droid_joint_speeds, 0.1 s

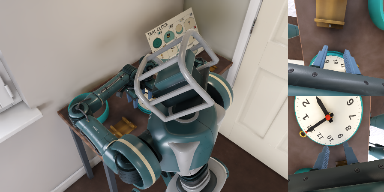R joints 57 44 -54 121 -105 110 156, 379 -178 102, 0 1 -100, -100 -2 0, 36. L joints 83 0 -86 88 84 -93 -10, 391 -90 100, -1 -1 -100, 99 -13 -1, 40. Torso joints 333. Base. Camera -269 479 1093, 48 -48 -74, -71 -71 -1

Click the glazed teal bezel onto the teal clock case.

[0.40, -0.16, -0.40, -0.34, 0.08, -0.21, -0.02, 0.31, 0.03, 0.34, 0.03, 0.04, 0.03, -0.02, -0.32, 0.27, -0.006, 0.000, 0.000, 0.00]
